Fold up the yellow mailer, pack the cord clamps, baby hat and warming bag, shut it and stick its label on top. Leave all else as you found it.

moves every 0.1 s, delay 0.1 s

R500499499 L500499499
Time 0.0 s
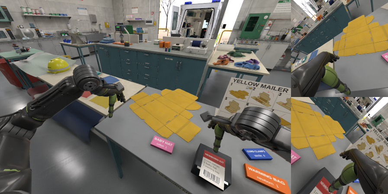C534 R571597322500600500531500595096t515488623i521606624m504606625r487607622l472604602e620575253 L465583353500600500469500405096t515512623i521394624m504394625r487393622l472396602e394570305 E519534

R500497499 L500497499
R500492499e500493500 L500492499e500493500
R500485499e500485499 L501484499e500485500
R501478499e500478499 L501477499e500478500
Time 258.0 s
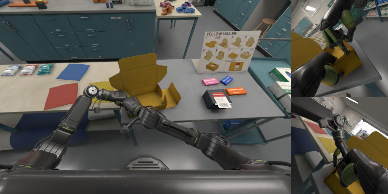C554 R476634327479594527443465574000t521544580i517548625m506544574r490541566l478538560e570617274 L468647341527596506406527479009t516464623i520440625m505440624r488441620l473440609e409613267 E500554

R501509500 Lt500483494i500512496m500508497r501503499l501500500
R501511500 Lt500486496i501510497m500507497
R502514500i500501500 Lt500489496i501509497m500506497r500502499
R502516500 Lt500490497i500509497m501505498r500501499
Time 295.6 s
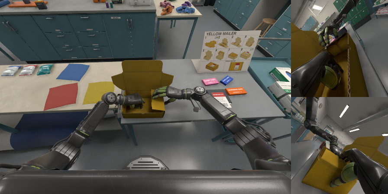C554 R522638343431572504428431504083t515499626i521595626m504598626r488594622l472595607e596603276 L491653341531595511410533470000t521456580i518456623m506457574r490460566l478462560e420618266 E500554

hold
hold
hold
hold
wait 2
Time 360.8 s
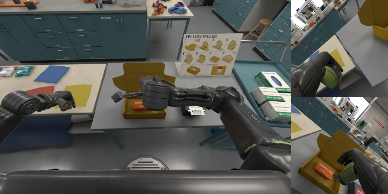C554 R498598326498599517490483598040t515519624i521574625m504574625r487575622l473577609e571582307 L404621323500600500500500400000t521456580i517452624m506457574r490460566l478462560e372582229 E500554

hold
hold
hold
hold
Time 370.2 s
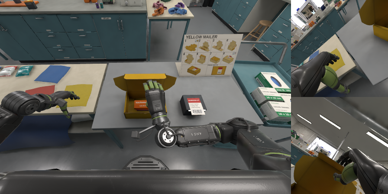C554 R502596331481544588491410543035t515522624i521572625m504572625r488572621l472574609e590602284 L404621324500600500501500400096t515511623i521395625m504395626r488398622l472400604e373582230 E500554

hold
R504500499500500503500 L503498501500499499500t500498501i500501501m500502500r499500500l499500500
R514502499501503509500 L509495505501498495500r500502500
R523504500503505515500 L515492510502497492500t500495501i500503501m500501500r500505500l500502501
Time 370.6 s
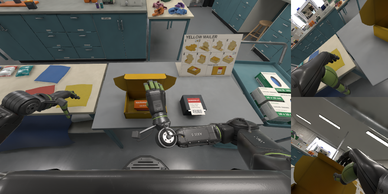C554 R505597331480542589497409542035t515522624i521572625m504572625r488572621l472574609e592602282 L406621325503600501502500400096t515511623i521397625m504395626r487396622l472398604e374582231 E500554

R528504500503506518500e512503485 L519491512502496491500t500488503i500504501m500502500
R528503501503506518500e511502487 L519491512502496490500t500495501i500505501m500504500r500505500l500502501
R527503501503506517500e509502488 L518491513503496490500t500498500i500504500m500505500
R525504502501505517500 L518491513503496490500t500501499i500503500m500504500r500505500l500502501
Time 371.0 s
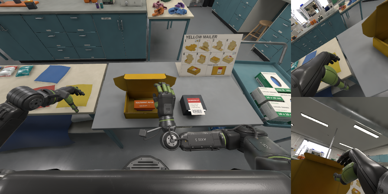C554 R516598332478532592524410537035t515522624i521572625m504572625r488572621l472574609e596603276 L414617331517598504508503400087t515503625i521402626m504399626r487401622l472402606e375586236 E500554

R524503504498503516500 L518490512502496491500t500499499i500503499m500504500
R523502506495501514500i500501500r500501500 L518491512502496491500t500497500i500503500m500505500r500505500l500503501
R522501509492500512500 L518491512502496490500t500497500i500503500m500505500
R521500511489498510500l500501500 L518491511502496490500t500496500i500505500m500505500r500505500l500502501
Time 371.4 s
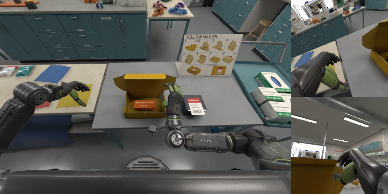C554 R525600335474533591543420542035t515522624i521572625m504572625r488573621l472574609e602601272 L421614337531595509515504401080t515501625i521406626m504405625r487407622l473406607e378591242 E500554

R520499513486495508500 L518491511502496491500i500504500m500505500l500502501
R519499514484494508500t500499500m500501500e526472499 L518491512503496491500t500497500i500504500m500505500r500505500l500505502
R518499515484494508500 L518491512503496490500t500497500i500504500m500505500l500503501
R518499515484494507500i500501500r500501500 L518492512502496490500t500497500i500504500m500505500r500505500l500505501
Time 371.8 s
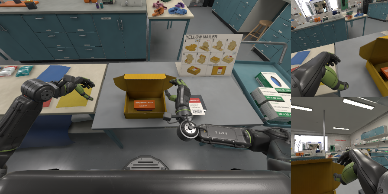C554 R532600341462548579548437561037t514521624i521572625m504573625r488573621l472575609e612590271 L429610342543589514521505402070t515497625i521412626m504411625r487412622l472410609e383597247 E500554

R518499515484493507500 L518492512502496491500t500497500i500504500m500505500
R518500515483493507500l500501500 L518491511502496491500t500497500i500504500m500505500r500505500l500505500
R519500516483493507500 L517491511503496490500t500497500i500504500m500504500
R518500516484493508500t501499500m500501500 L517492512503496490500t500491500i500504500m500505500r500505500l500504500
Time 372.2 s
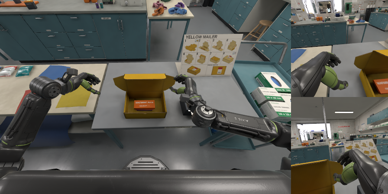C554 R539601348449560561546459579037t514521624i521573625m504573625r488574621l473576609e621577268 L437607348555581520528504404061t515493625i521417626m504417626r487417622l473416609e388602252 E500554

R518500516484494508500 L517492512502496490500t500497500i500505500m500504500l500503500
R518500516484494507500i500501500r500501500l500501500 L518492512502496490500t500493499i500505499m500503499r500505500l500505500
R518499516484493507500t500499500 L517492512502496491500t500500499i500501500m500502500r500501500l500501500
R515500515485494507500t500501500i500499500m500499500r500499500l500499500 L517493511502496491500t500496500i500505500m500505500r500505500l500505500
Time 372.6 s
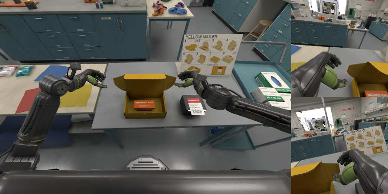C554 R546602354437566540541485590039t515520624i521574625m504574625r488575621l473577609e626567266 L445604354564572525534503406049t515486624i521422625m504422625r487422622l472420609e395607257 E500554

R508503513488496506500i500499500r500499500l500499500 L517497510502496493500t500495500
R498507510492497504500r500497500l500497500 L517503508501497495500i500505500m500505500r500505500l500505500
R490511508t500509499i500496500m500498500 L516509507t500495500i500504500m500504500r500503500l500503500
R485513506t500501500i500499500m500499500r500497500l500497500 L515513506t500496500i500504500m500504500r500504500l500504500
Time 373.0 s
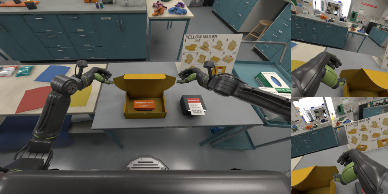C554 R546605359431566529537499593035t515523624i521572625m504573625r488572621l473574609e624565269 L453605358569567529538501407039t515481624i521428625m504428625r487427622l472425609e402611260 E500554

R484514505t501512497i500494499m500496499e490510515 L515514506t500496500m500503500
R486512504t499500500i500499500m500499500 L513512505t500496500
R492506502t500510498i500494499m500498499 L508507502t500494499i500504499m500502499
Rt500497501i500501500m500500501 Lt499500500i500501500m500501500
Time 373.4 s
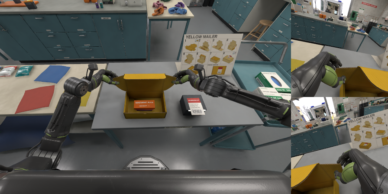C554 R541610361431566529537499593025t515529623i521568625m504570625r488570621l473572609e621569274 L458610360568567529538502407030t515476624i521431625m504431625r487430622l472428609e407614261 E500554

Rt500495501m500499500 Lt500496500i500502500m500501500
Rt500497502i500499501m500496501r500496500l500496500 Lt500501501i500499501r500501500l500501500
Rt500502500i500499500m500499500 Lt500498500i500501500r500504500l500504500
Rt500500501i500500501m500499500r500499500l500499500 Lt501487497i500507498m500504499
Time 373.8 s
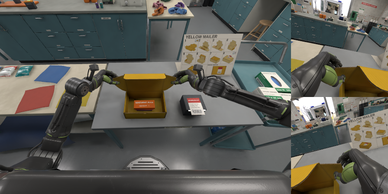C554 R541610361431566529538499593024t515528624i521567625m504568625r488567621l473569609e621569274 L458610360568567529538502407028t515475624i521432626m504432625r487432622l472430609e407614261 E500554

Rt500506498i500497499m500498499r500499500l500499500 Lt500497499i500502499m500501500
Rt500499500i500499500m500499500 Lt501489497i500506499m500503499
Rt500505499i500497500m500499500 Lt499503501i500498501m500499501
Rt501511497i500494499m500498499 Lt500493499i500503500m500502500
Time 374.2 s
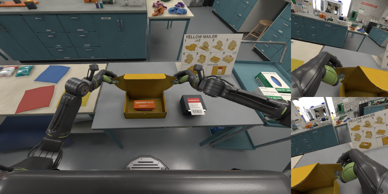C554 R541610361431566529538499593021t515530624i521566625m504567625r488566621l473569610e621569274 L458610360568567529538502407014t516465622i521437624m504434625r487434622l472432609e407614261 E500554

Rt500498500i500499500m500499500 Lt499507502i500497501m500500501
Rt500501500i500499500m500499500r500496500l500496500 Lt500504501i500499500m500502500r500504500l500504500
Rt499494502i500502501m500501501r500499500l500498500 Lt500496499i500503499m500502499
Rt500502500i500498500m500499500r500497500l500497500 Lt500500501i501500500m500501500
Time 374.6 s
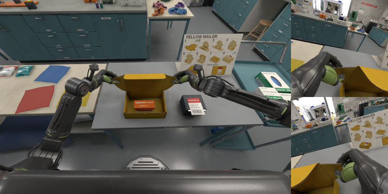C554 R541610361431566529538499593017t515533623i521563625m504566625r488564621l473566610e621569274 L458610360568567529538502407017t515468623i521437625m504436625r487437622l472435609e407614261 E500554

Rt501516495i499490497m500495499 Lt501488497i500506499m500503499
Rt500499500i500499500m500499500 Lt502478491i500511496m500506498
Rt501506498i500496499m500498499 Lt500502501i500498501m500500501
Rt502514494i500491497m500495498r500496500l500495500 Lt501496499i500500501m500501500r500503499l500503500
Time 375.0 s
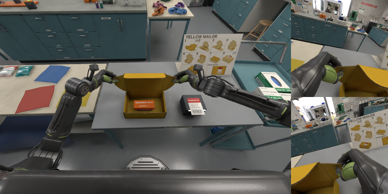C554 R541610361431566529538499593008t516538622i521559624m504563624r488563621l473565610e621569274 L458610360568567529538502407002t516458621i521443623m504439624r487436622l472436609e407614261 E500554

Rt503528487i499484494m501492497l500496500 Lt502485493i499507497m500504498r501505498
Rt503522489l500497500 Lt504474486i499514494m500507497r501505498
Rt503521490i499485494m500493498r500497500l500498500 Lt503477488
Ri500484493m500492497l500497500 Lt503477489i500512496m501507498l500502500
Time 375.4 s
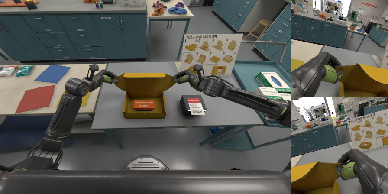C554 R541610361431566529537499593000t516546620i520557624m504561624r488558621l473560610e621569274 L458610360568567529538502407000t516456620i520444623m504441623r488438621l472439609e407614261 E500554

Rt503521489i500483493m500491497r500497500
Rt503522488i499482492r500497500l500497500 Lt503477488i499514494m500508497l501503500
Rm500491496r500496498 Lt503476488i499515494m500509497l501503500
Rm500491496r500495498 Lt503476487
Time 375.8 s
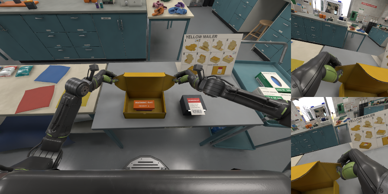C554 R541610361431566529537498593000t516545621i520556624m504560624r488556622l473557610e621569274 L458610360568567529538502407000t516455621i521444624m504441624r488438621l473442609e407614261 E500554

hold
Lt503475486i498516493m500510496l500501500
hold
hold
L499499499
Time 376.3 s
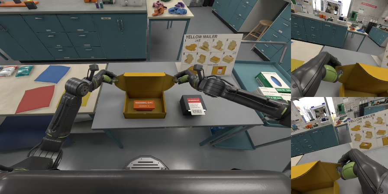C554 R541610361431566529537498593000t516545621i519556624m503559624r487556621l473556610e621569274 L458610360569567529538502407000t516455621i520444624m503442625r488439621l473444609e407614261 E500554

L498499499
hold
hold
R498501490499508500500 L500500491500492500500
R495501482499515500500 L502500483500484500500
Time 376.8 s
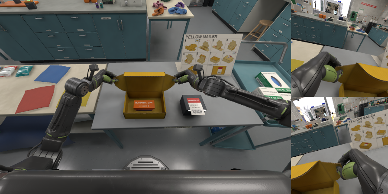C554 R541610360432566532541498591000t516545621i519556624m503559624r487556621l473556610e621570273 L458610359567567532541502409000t516455621i519444624m503442625r488439621l473444609e408615259 E500554

R493502477499518500500 L504500479500482499500
R491502479499517500500 L506501481500483499500
R488502482499514501500 L510501483499485499500
R485502484499511501500 L513500484499488499500
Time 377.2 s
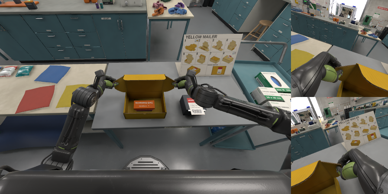C554 R539610353442566548562498578000t516545621i519556624m503559624r487556622l473556610e618577275 L460610353558566548562502422000t515455621i519444624m503442625r488439621l473444609e419622253 E500554

R482501486499510501500 L516500486499490499500
R479501487499509501500 L518500488500491499500i501517493r499501500
R479501490500508501500i501480491m501494498e477517518 L518500490500491499500i501518492r500501500e521505498
R480501492500507501500e477515517 L518500492500492499500e511501503
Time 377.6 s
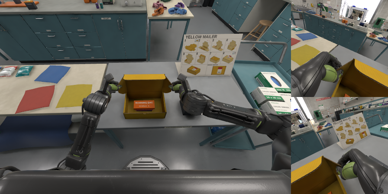C554 R533610348449566556573498568000t517545621i518557624m504556623r488552620l473556610e610584281 L465610348550566556574502432000t519456622i523442625m504445623r488442620l473444609e430625251 E500554

R481502494501506501500t501524487m501497499r500499500e478515514 L517501495501494500500t500473485m501504498r500502500e507500504
R483503496501505501500 L517502496501496500500i496518492e508501502
R484503496501505501500t500526486i503481492m500499500 L517501496502496499500e508501502
R484503496501504501500 L517500496502497499500i497521491r500502500e507501503
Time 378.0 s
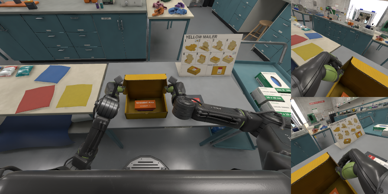C554 R529610347456564563580497559000t519544622i518559625m504556623r488551620l473556610e602590286 L470610347543565563581504441000t519456622i520441625m504444624r488443620l473444609e433626252 E500554

R486502497t498525486r500499500 L513501498501499499500e505500502
R488499498 L509501499t500475486m501507497
Rt493523487i497478492 Li504523491m501508497r500502500
hold
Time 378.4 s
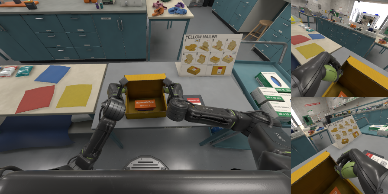C554 R528611346459564565583496556000t523545622i523561626m504555623r488550620l473556610e598592287 L471610346540564566583505444000t518455622i516440624m504442624r488446620l473444609e434626252 E500554

Rt492523487i497478491r500501500
Lt499475487r500502499
hold
Ri502475490m501496499r500499500
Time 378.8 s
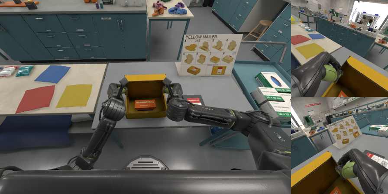C554 R527611347459564565582496557000t518545622i517562625m504558624r488551620l473556610e599592287 L472610346541564565583505444000t517455622i516440625m504442624r488448620l473444609e434626252 E500554

hold
Rt495522487i503473488 L507501499499501498500
Ri504473488r500501500 L508500499499498498500t499475486i504524490e504500505
Ri503476490 L509500499499496498500e505499508
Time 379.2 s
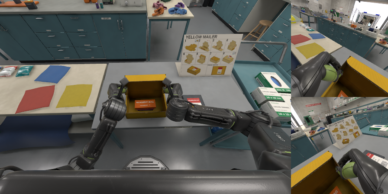C554 R527611346459564565582496557000t518545622i518561625m504558624r488550620l473556610e599592287 L472611346539564567585505447000t516455622i516440625m504442624r488448619l473444609e435626252 E500554

L509500499499495498500t498475486i503523490e506499509
Rt492523487i499477491m500498499r500499500 L508500499500497498500i503522491e505499506
R490497497t489523487i494479492m500496498
Lt493476486i496520492m500506497
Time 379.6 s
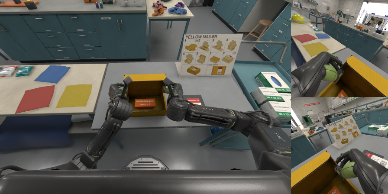C554 R528611346459564565583496555000t520544622i525563626m504556624r488551620l473556610e598592286 L472611346532564570589504455000t521455622i527439626m504444624r488448619l473444609e437625254 E500554

Ri495476491r500501500
Rt494522488i498473489m501493497r500502501 L508499499
Ri499472488m501492496r500501500 Li496524490
hold
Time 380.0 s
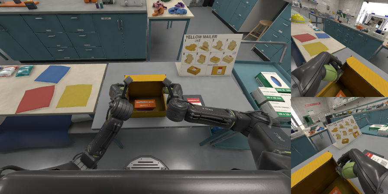C554 R527611346459564565583496556001t517544622i521563626m504557624r488552620l473556610e598592287 L473611346533564570589504454000t518454622i521438626m504443624r488448619l473444609e437625254 E500554

hold
Rm500493497r500498500 Lt496477487i501526489
R493500498501497501500
R493503494504497501500 L505503495504503499500e489500495
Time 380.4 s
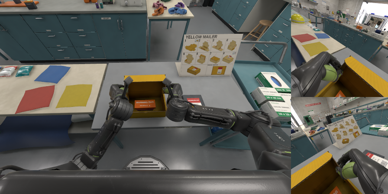C554 R527611346459564565582495557001t516544622i519562626m504557623r488550620l473556610e598592287 L473611346533563570589504454000t515454622i517439625m503442624r488448619l473444609e437625254 E500554

R494508489508497501500t495523487r500503501 L505508490509502500500i503526488m501509496e481501485
R493511486511497500500e501515485 L505511487511502500500
R493511486512497500500e499520480 L505512487511503500500i502525489
R493512487511497500500i501475489r500499499e498522477 L505511488511503501500i501523491m501508497
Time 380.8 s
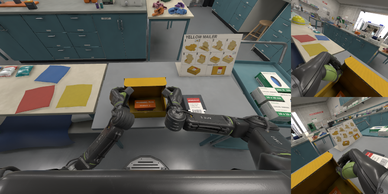C554 R527614342460554574582486555001t516544622i519562626m504557624r488553621l473556610e599598281 L473614342532553579589512456000t516455622i521439625m504443624r488448619l473444609e430626246 E500554

R493512487511497499500e497520477 L506511489511503501500
R493512487511497499500i502472488r500498499 L506511489512503501500t494476486i496520492m501505498
R494512487511498500500i504472487 L506512489512503501500
R494513488511498500500 L504513489512503502500i495523490
